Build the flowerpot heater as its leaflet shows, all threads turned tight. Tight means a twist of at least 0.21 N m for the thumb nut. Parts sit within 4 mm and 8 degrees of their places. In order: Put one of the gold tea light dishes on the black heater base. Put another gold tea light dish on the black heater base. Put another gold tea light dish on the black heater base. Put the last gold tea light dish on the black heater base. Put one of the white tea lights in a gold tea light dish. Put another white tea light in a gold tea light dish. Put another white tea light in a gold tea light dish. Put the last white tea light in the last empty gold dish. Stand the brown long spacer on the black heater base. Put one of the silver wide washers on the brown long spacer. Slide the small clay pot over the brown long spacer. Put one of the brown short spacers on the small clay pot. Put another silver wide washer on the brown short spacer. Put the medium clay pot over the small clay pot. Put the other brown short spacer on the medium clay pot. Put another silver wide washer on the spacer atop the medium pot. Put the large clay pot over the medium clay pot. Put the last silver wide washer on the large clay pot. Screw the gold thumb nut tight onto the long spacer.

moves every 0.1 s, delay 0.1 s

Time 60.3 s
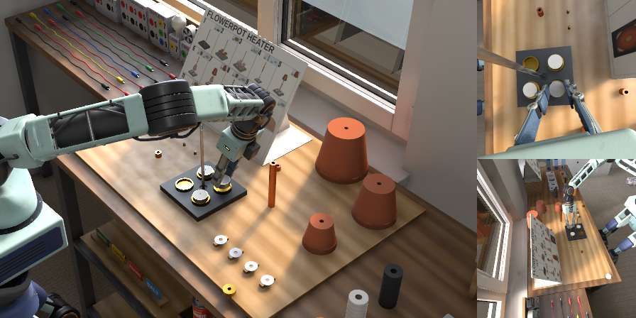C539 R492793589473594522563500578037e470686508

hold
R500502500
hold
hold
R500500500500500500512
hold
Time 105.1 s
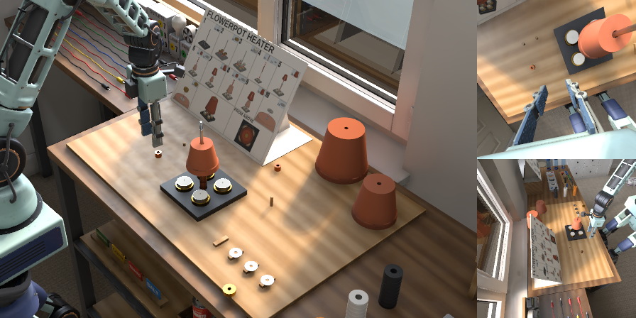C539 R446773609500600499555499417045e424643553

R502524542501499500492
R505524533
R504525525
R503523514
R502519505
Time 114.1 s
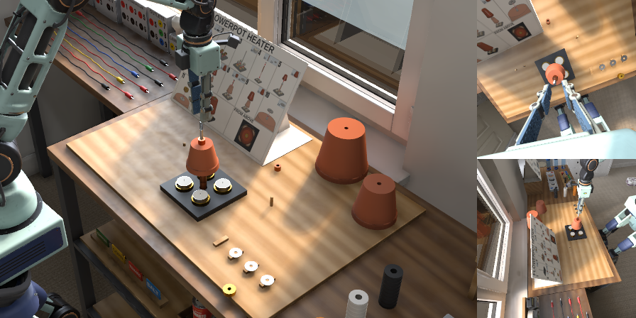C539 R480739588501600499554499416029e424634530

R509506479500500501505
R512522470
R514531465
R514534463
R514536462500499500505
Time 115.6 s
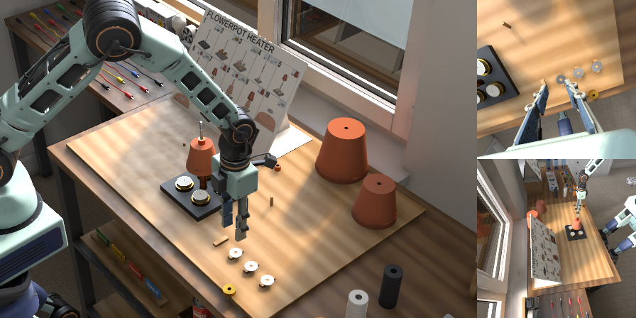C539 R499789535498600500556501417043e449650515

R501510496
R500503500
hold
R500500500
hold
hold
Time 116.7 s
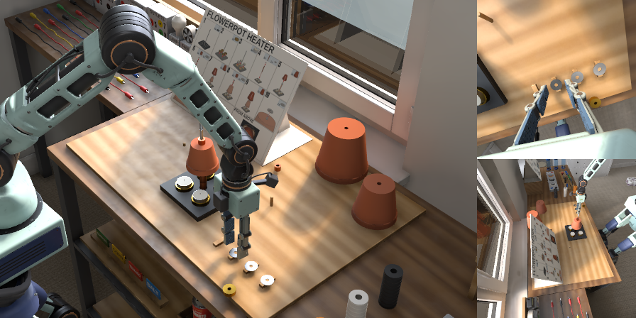C539 R500798534499600499556500417043e454656516

R500508501
R500504500
hold
hold
R500500500500500500481
hold
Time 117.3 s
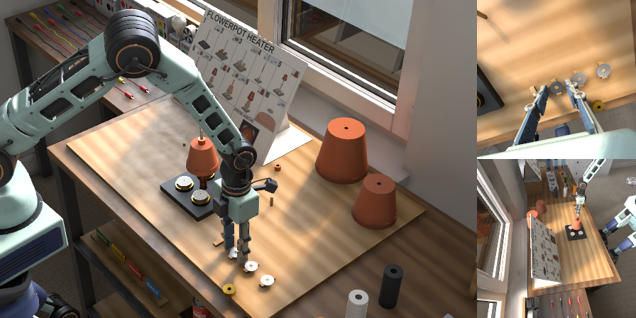C539 R499800534499600499556500417043e455657516

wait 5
R500500500500500500490
hold
hold
hold
hold
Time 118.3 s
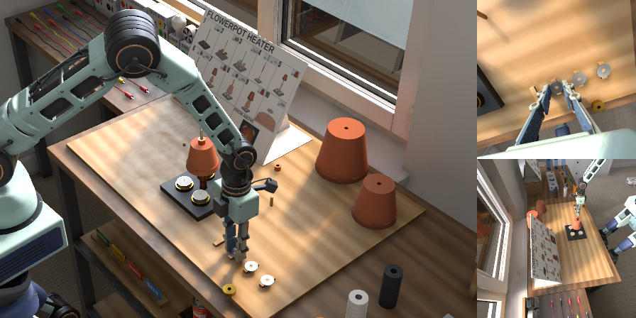C539 R499800534499600499556500417029e455657516

hold
hold
hold
R500489500e496493493
R500478502e490487493
R497472509
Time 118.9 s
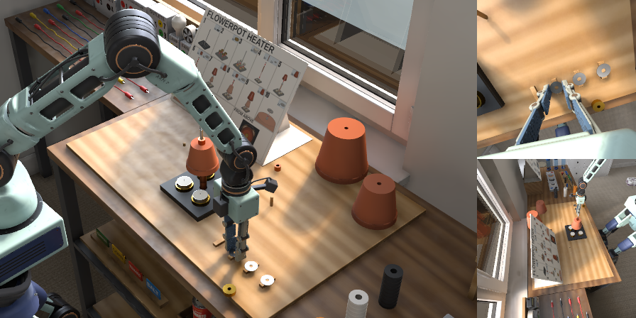C539 R500797534499600499556500417029e453654515

R493472518
R491466526
R489460531
R487459533
R487459535501501500500
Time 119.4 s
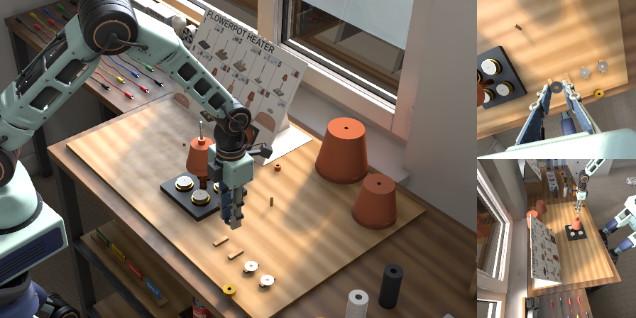C539 R495779547500600499556500417029e441643520

R488460534
R488459534500501501500
R488461535
R487461536
R486463537500501500500
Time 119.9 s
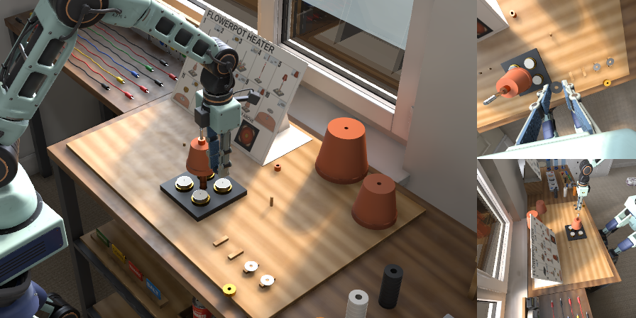C539 R489757565499600499555500416029e430636525

R486465539
R486472539
R485478538
R487489530
R492501520
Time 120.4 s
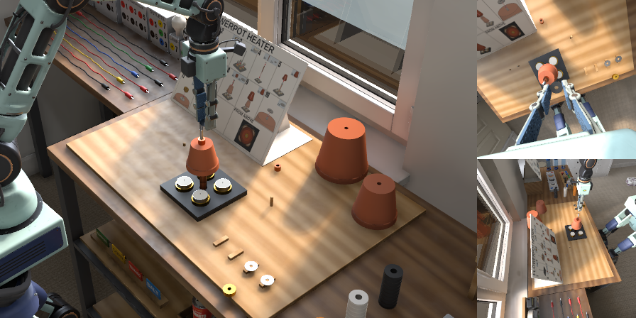C539 R481741586500600499554499416029e425634531

R497510510
R499514504
R499510501
hold
hold
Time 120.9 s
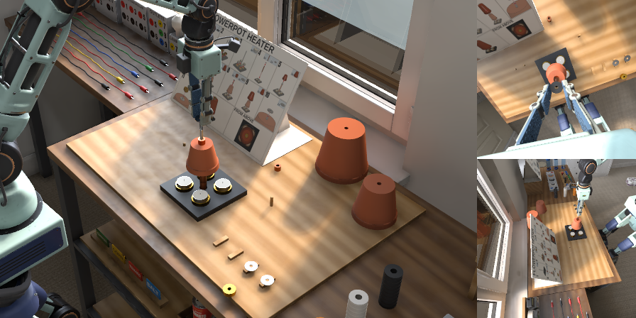C539 R479745590499600499554499416029e426636533

hold
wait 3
R500501500
R500503500
R500505500
R500505500
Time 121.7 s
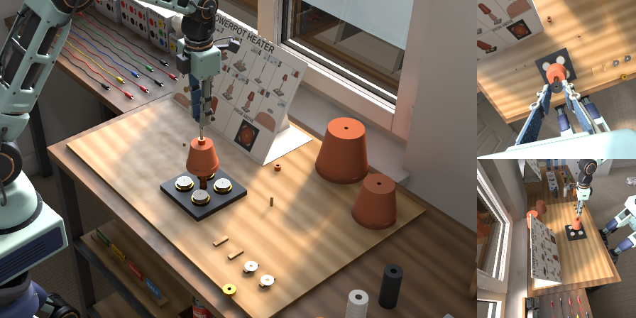C539 R479746590500600499554500416029e427636533

R500504500
R500504500
R500504499
hold
hold
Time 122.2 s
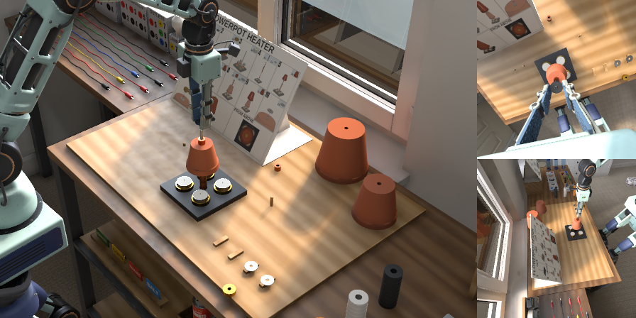C539 R479748590500600499554499416029e427636534

hold
R500509501
R500518501
R500523500e511507502
R501521499
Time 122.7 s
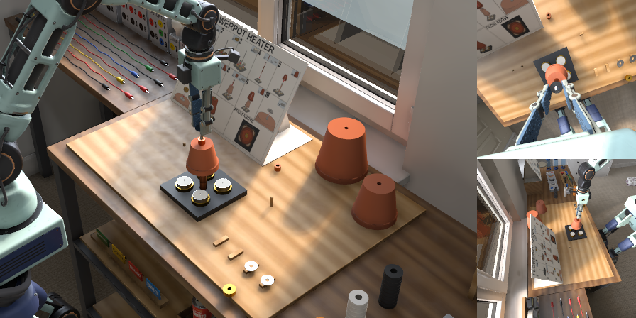C539 R479754590499600499554499416029e430638535

R500517499
R500511500
R500505500
hold
hold
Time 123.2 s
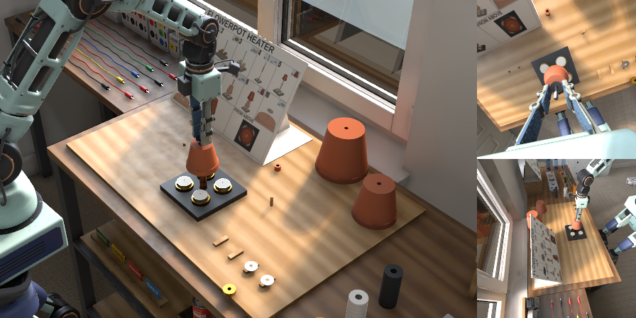C539 R479760590500600499554500416029e432640536

R500500500500500500512
hold
hold
hold
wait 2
R501491501
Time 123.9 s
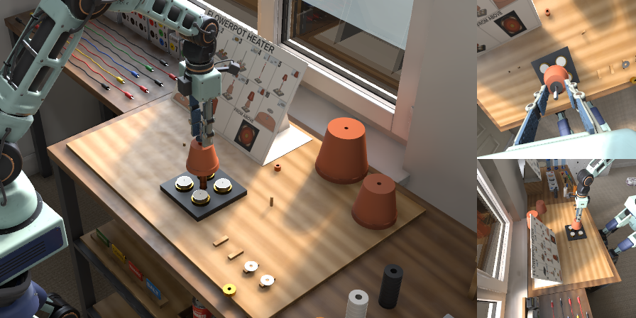C539 R479760590500600499554500416041e432640536

R504482502500500500504
R514482505501501499500
R526488508501501499512
R539492508502501496500
R549494506504501493507
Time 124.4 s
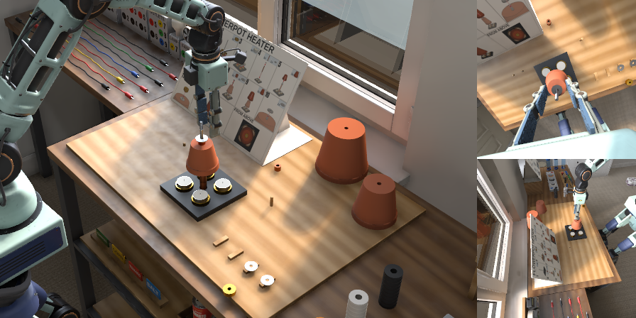C539 R488752593501600500553500415054e434642536

R552497500505502491500
R555501496506503489509
R553504492506502489500
R552506488506502489512
R553509484506502489500
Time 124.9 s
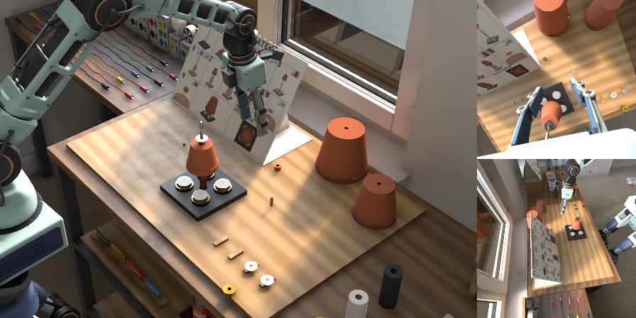C539 R516752591518598509550499414068e442647534

R552511483506503488511
R550512482506503488500
R549511481506502489507
R549511482506502489500
R551513482506503489508
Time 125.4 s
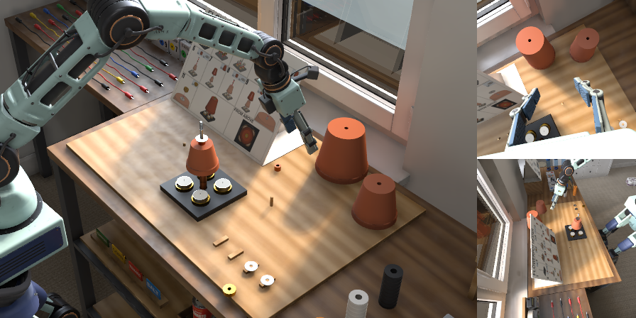C539 R543758581537591518546499411088e451655529

R550514482506502488500
R549514482506502488511
R550515483506502489500
R549516485506502491508
R542516488504502493500
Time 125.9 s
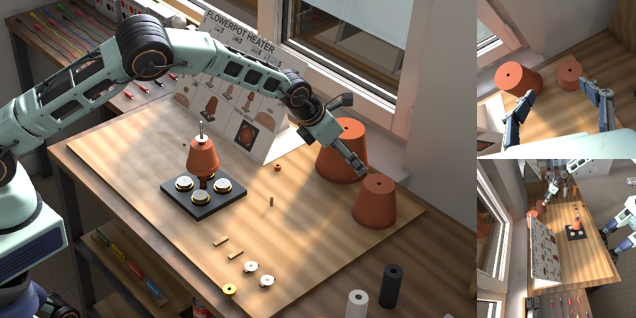C539 R570766572555580525543499410106e463670523

R534515490502501495500
R520515496
R509513498
R503507500
hold
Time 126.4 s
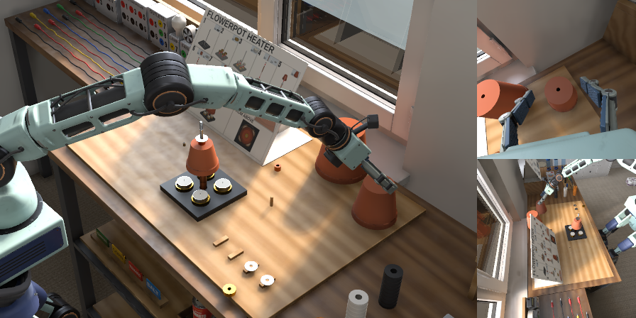C539 R583774569559576527542500409109e468682521

hold
hold
hold
R499509501
R499517501
R500522500
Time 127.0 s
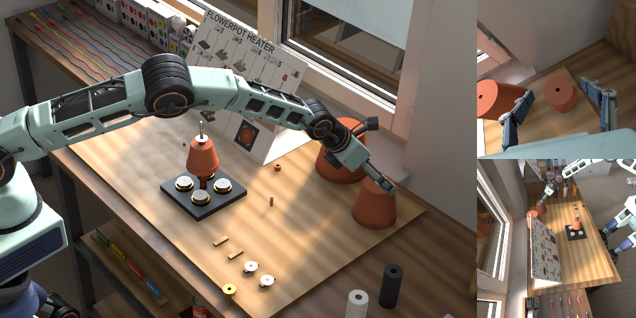C539 R583776569559576527542500409109e469684522

R500521500
R500517500
R500510500
R500504500
hold
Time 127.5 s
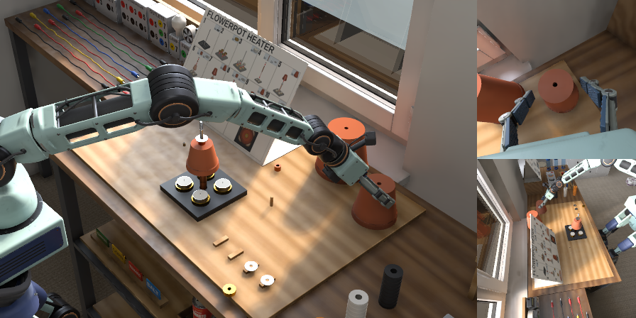C539 R583785569559576527542500409109e470688522

hold
R500500500500500500468
hold
hold
hold
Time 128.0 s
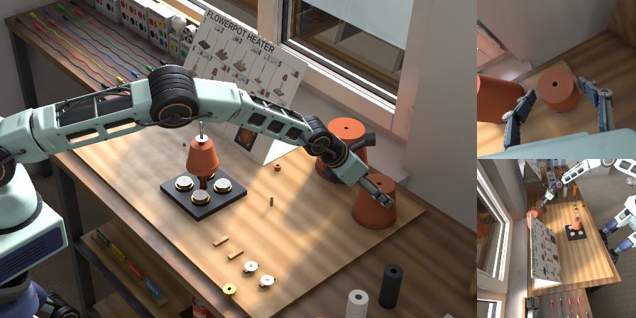C539 R583785569559576527542500409089e470689522

hold
hold
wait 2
R499501500500500500490e501501495
Re502503491
Re503505488
